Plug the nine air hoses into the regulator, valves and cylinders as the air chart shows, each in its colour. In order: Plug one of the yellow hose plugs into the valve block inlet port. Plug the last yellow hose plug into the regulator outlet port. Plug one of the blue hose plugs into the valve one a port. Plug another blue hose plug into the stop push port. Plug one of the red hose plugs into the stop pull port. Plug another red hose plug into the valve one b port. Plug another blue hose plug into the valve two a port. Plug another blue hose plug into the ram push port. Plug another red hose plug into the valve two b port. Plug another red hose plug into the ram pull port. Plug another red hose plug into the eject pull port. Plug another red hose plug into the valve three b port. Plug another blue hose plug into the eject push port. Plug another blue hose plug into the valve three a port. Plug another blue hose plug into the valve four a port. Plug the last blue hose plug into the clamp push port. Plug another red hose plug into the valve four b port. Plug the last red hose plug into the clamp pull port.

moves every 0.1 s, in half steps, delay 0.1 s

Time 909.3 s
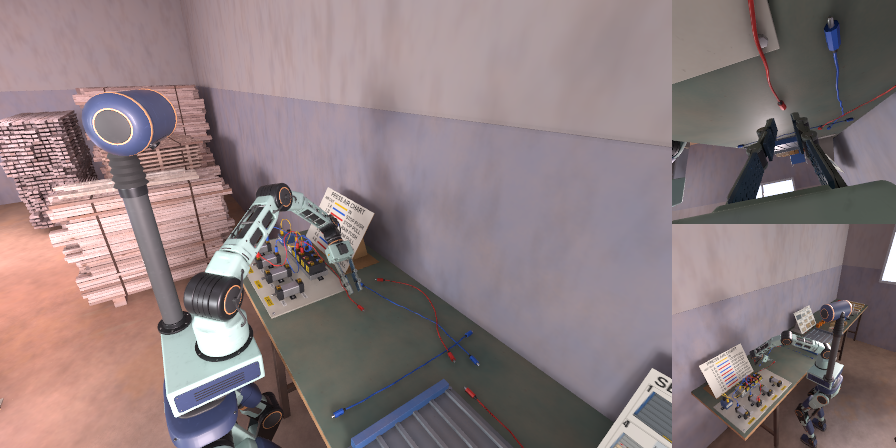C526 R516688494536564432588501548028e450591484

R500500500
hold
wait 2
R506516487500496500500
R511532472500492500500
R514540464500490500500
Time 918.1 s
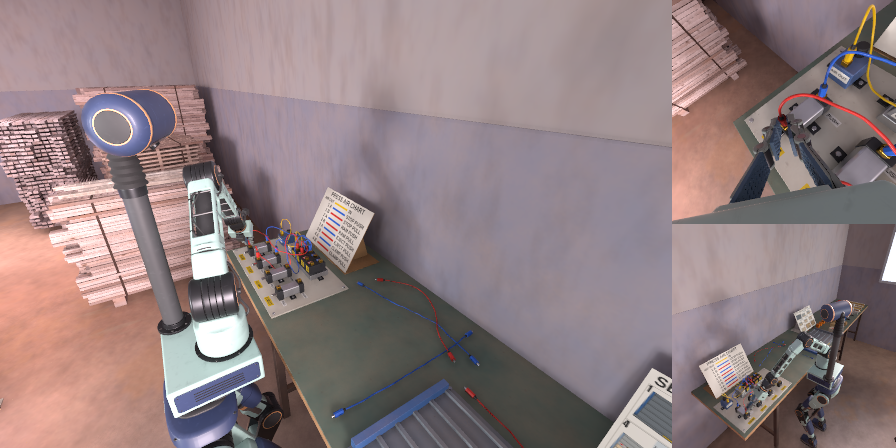C526 R393684581496576565600499507013e401570472

R502530494
R502532494
R502536494
hold
hold
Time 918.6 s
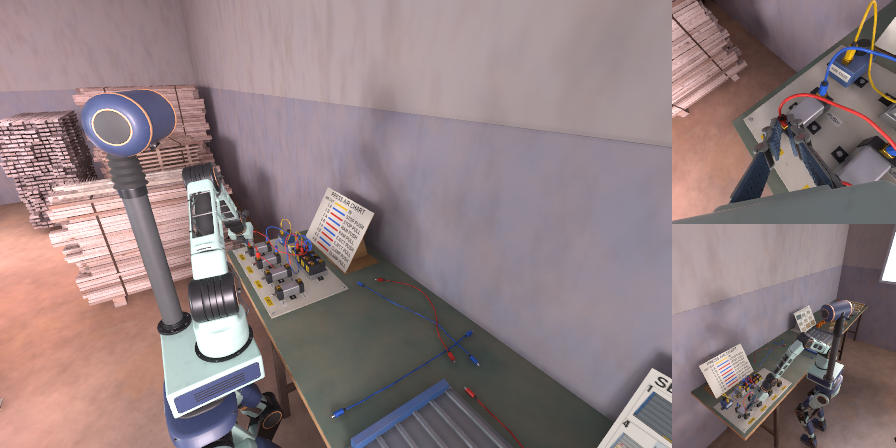C526 R393685581496575566600499507013e400571473

hold
R502516497
R501506498
R501500498
R503494499
hold
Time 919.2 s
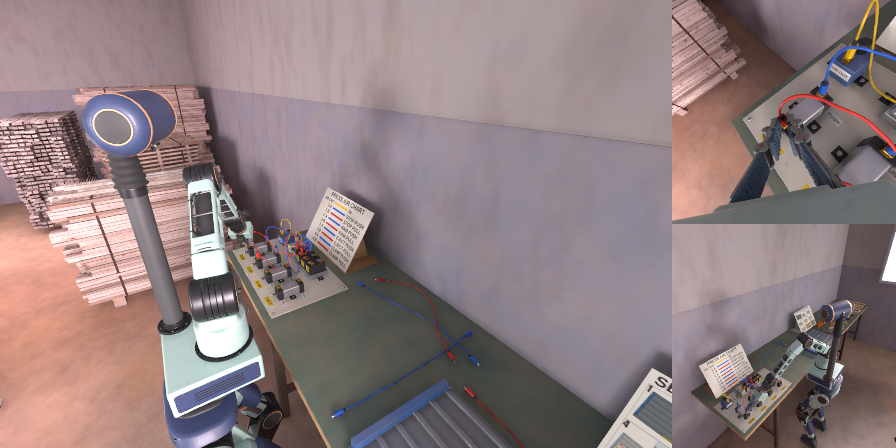C526 R393685581496577564600499507013e401570473

hold
R501498498500500500510
R502500501500500500508
hold
R499498497499500497500
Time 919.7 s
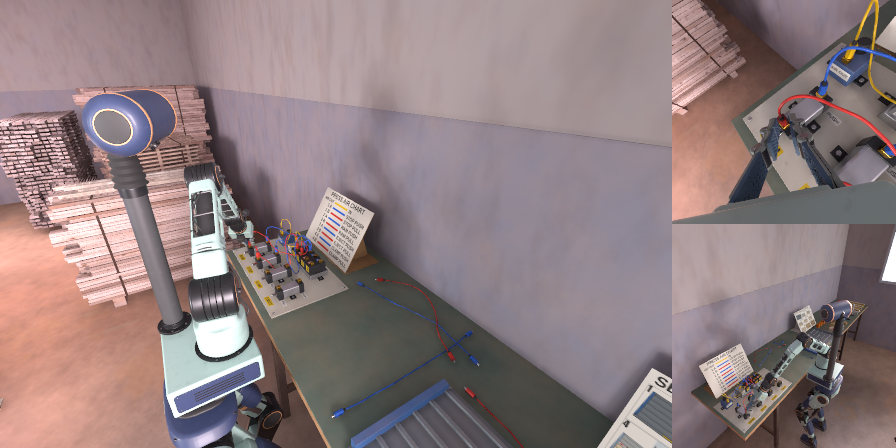C526 R393685581496577563600499507021e402570473

R501480484
R501458472498498499500
R507428478493492500500
R510408488484484499500
R523398491479482499500e575456472
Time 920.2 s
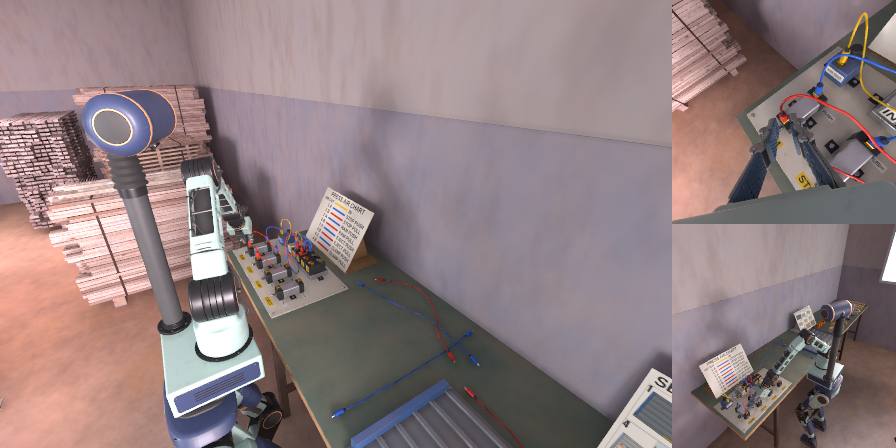C526 R394674577495580560599498511021e409561466

R534400484479480496511e568464472
R549412475479480496500e564470474
R570426469479482496500e560478477
R584448461481484497500e553484480
R592466457482486495500
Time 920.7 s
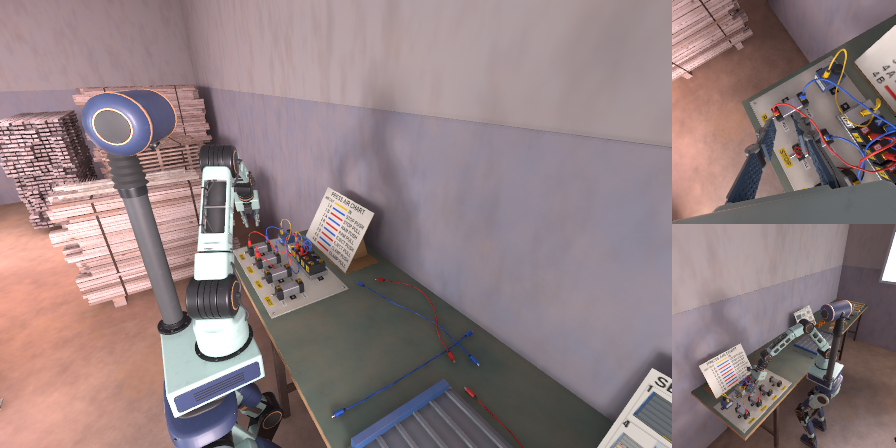C526 R407650570489590543596498528032e425553459

R597480453482488495500
R599490449482492495500
R596500447482496495500
R595506444481498493500
R594508442479498491500
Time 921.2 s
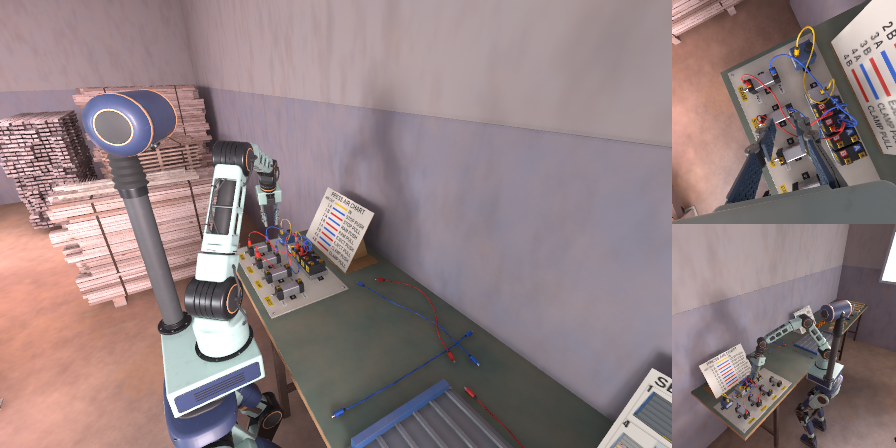C526 R433647557490596527593500536032e434551455

R593510441479500491500
R591512440479500491500
R588514437478502493500
R589516436477502492500
R590518434478504490500
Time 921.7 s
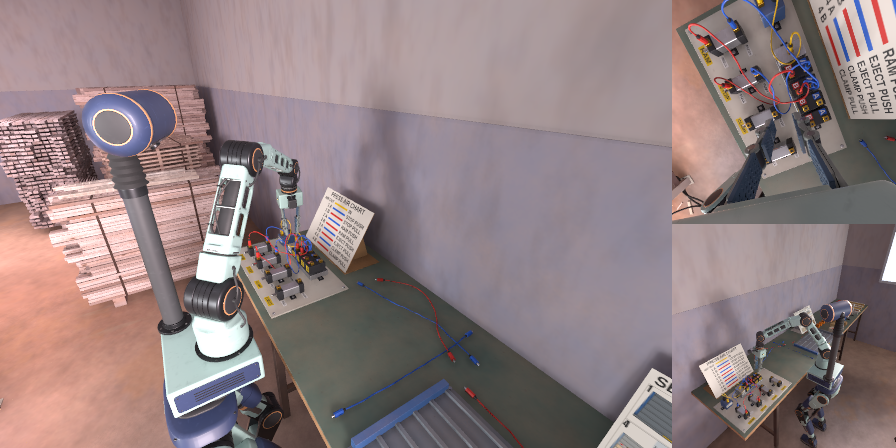C526 R457650540497600508593500536032e441551454

R586520436478504490500
R584520435477504492500
R585520434477504492500
R586520432477504492500
R583520434477504492500
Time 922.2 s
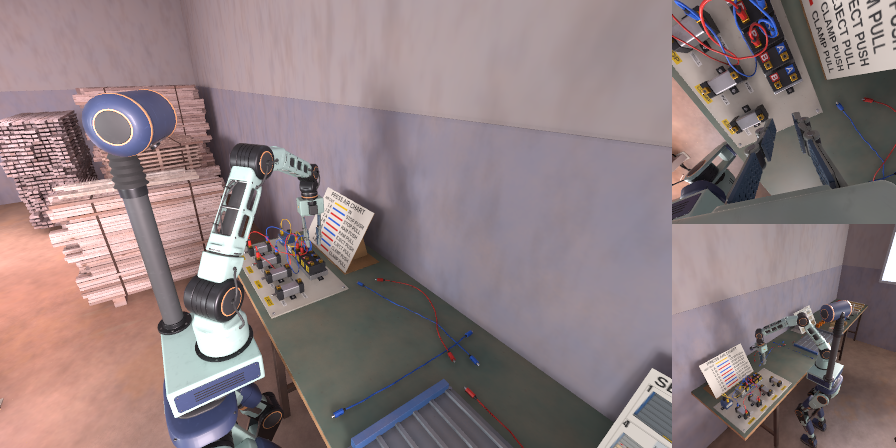C526 R481655522504599488595500533032e447554456

R585522434478506490500e519520519
R584524432478506490500
R582522431478504493500
R584522432478504493500
R584522432478504493500
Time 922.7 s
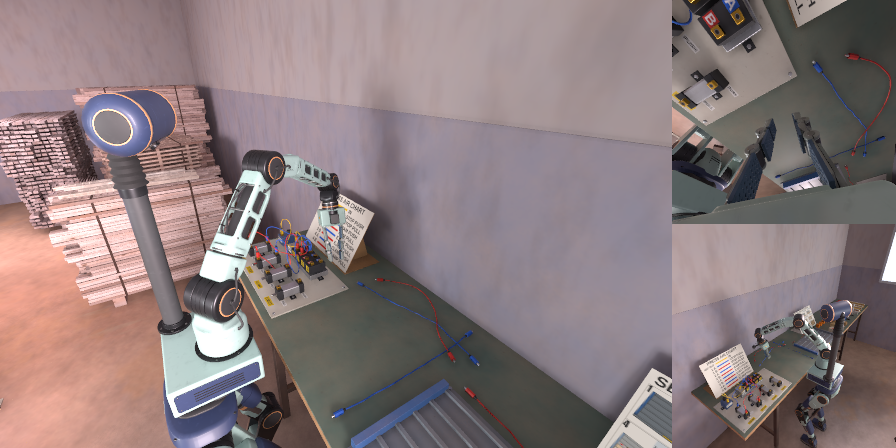C526 R503661504509594467596500528032e454560460

R583524434478504493500
R584524432480502494500
R583524434480502494500
R582522431481502493500
R581524433483502494500
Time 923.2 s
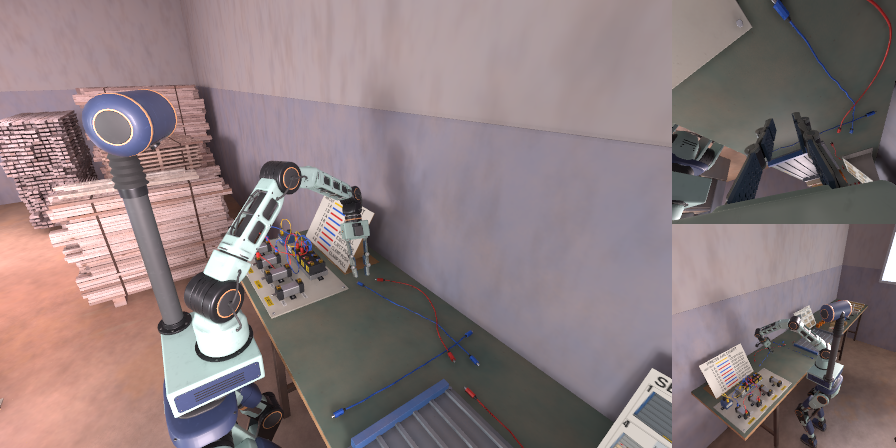C526 R526667486512585449597501525032e464570463

R582524431483500494500
R582526431484500495500
R580526435486498496500
R579526432486496496500
R579528432489496495500
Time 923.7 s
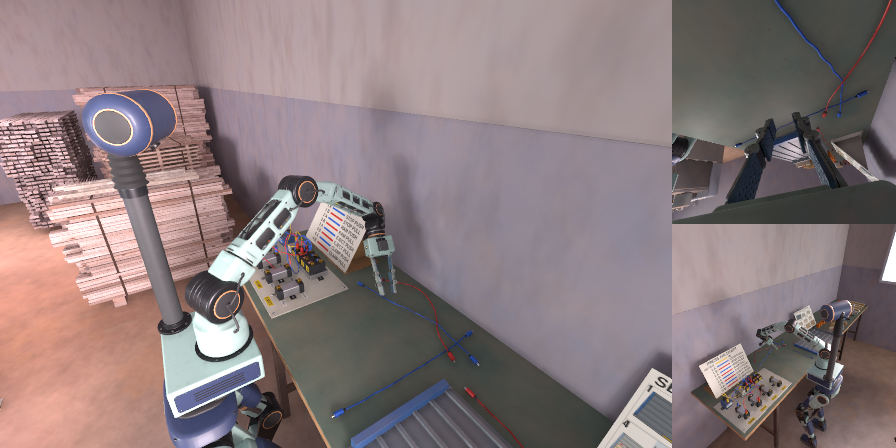C526 R548674467515576437597501525032e476581464

R579528432491496496500
R580530430491494496500
R579530432491494496500
R577528435491494496500
R579528436491494496500
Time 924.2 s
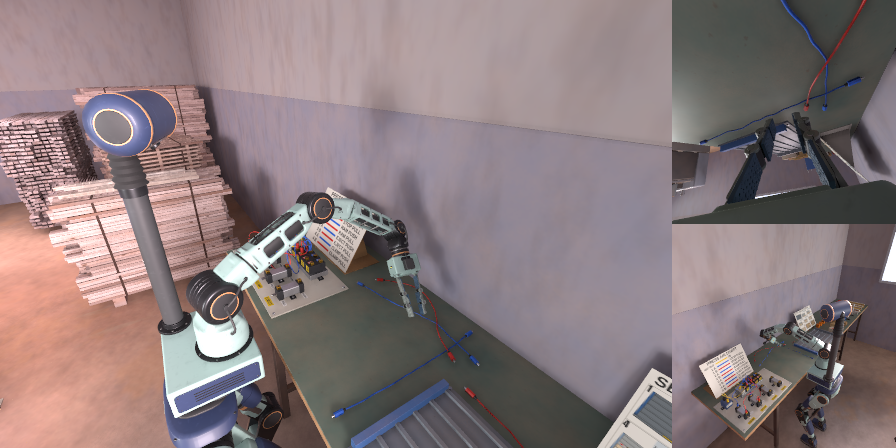C526 R570681449520569431596501528032e488594460

R573528442492494495500
R556522457493494496500
R539512473495496497500
R522506488497498498500
hold
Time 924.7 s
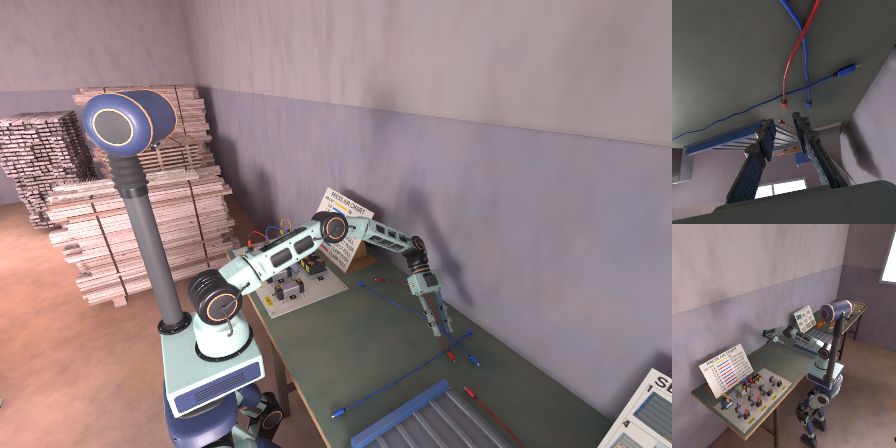C526 R585687437524564427595501532032e495606456

R503500499
hold
R500500500
hold
hold
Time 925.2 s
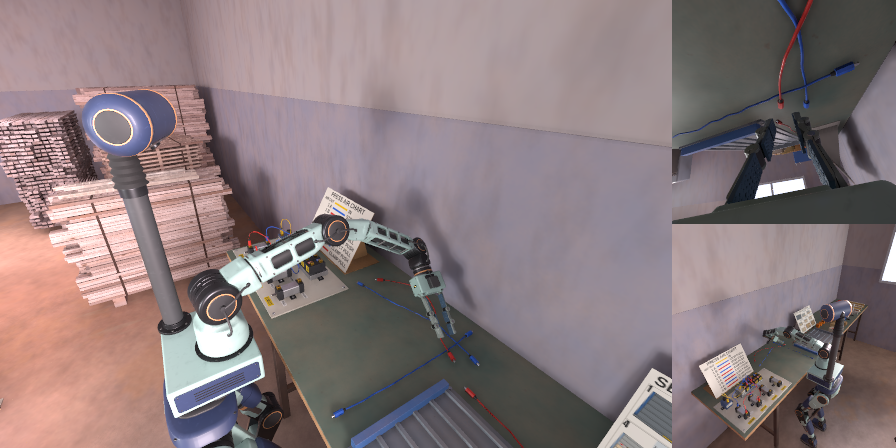C526 R586687437524564427595501532032e495605456

hold
R504518486500498500500
R508534472500496500500
R509544463500494500500
R508544465500494500500
